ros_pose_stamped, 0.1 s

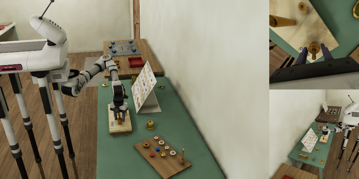R 537 -91 82, 0 1 -100, 88 -47 0, 46. Base. Camera 474 -1448 1027, 11 88 -47, 99 -14 -3
pose: {position: {x: 0.5366, y: -0.0911, z: 0.0825}, orientation: {x: -0.858, y: -0.514, z: -0.002, w: 0.003}}
gripper: {position: 0.0458}
base: {forward: 0.0000, left: 0.0000, turn_left: 0.000}

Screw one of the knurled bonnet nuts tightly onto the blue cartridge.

pose: {position: {x: 0.5364, y: -0.0912, z: 0.0824}, orientation: {x: -0.714, y: -0.700, z: -0.001, w: 0.003}}
base: {forward: 0.0000, left: 0.0001, turn_left: 0.000}
